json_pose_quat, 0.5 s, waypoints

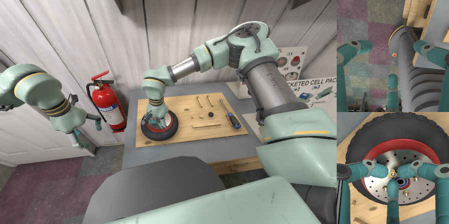R 439 -43 78, 0 0 -100, 95 31 0, 16, tips 0 -16 133, 13 8 132, -14 8 132. L 393 241 148, 1 0 -100, 54 -84 0, 70, tips 0 43 147, 37 -21 147, -37 -21 147. Base. Head -13 49. Camera 102 -15 555, 63 -14 -76, -22 -98 0
{"right": {"position": [0.439, -0.043, 0.078], "rotation": [0.001, 0.585, 0.811, 0.000], "gripper": 0.016, "thumb": [0.000, -0.016, 0.133], "index": [0.013, 0.008, 0.132], "middle": [-0.014, 0.008, 0.132]}, "left": {"position": [0.393, 0.241, 0.148], "rotation": [0.001, 0.959, 0.282, 0.002], "gripper": 0.070, "thumb": [0.000, 0.043, 0.147], "index": [0.037, -0.021, 0.147], "middle": [-0.037, -0.021, 0.147]}, "base": [0.000, 0.000, 0.000], "head": [-0.220, 0.861]}

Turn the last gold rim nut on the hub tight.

{"right": {"position": [0.439, -0.044, 0.077], "rotation": [0.000, 0.561, 0.828, -0.001], "gripper": 0.000, "thumb": [0.000, -0.006, 0.133], "index": [0.009, 0.005, 0.133], "middle": [-0.006, 0.004, 0.133]}}
